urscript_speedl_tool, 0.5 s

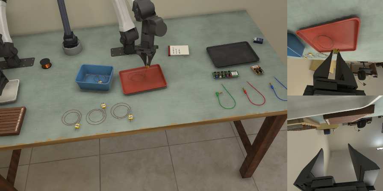R -677 790 725, 16 24 -96, 98 7 18, 75. L -22 814 903, -12 87 -47, 97 0 -24, 15. Camera 1692, -4 75 66, 100 5 0

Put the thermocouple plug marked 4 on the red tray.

speedl(in_tool([0.000, 0.000, 0.000, 0.00, 0.00, 0.00]), a=5) # right
rq_move(0) # right
speedl(in_tool([0.047, 0.000, 0.087, 0.01, -0.06, -0.02]), a=5) # left
rq_move(221) # left
